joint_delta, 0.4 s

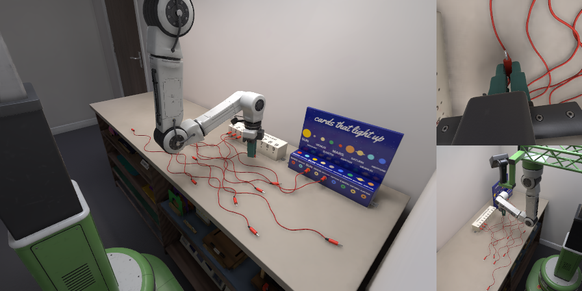R joints 6 -11 -1 120 -3 -108 61, 616 -100 68, 2 -5 -100, -92 -38 0, 10. Torso joints 585. Base. Camera -31 -629 576, 57 66 -50, 76 -65 0

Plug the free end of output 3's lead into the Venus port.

R523554583474521483226490
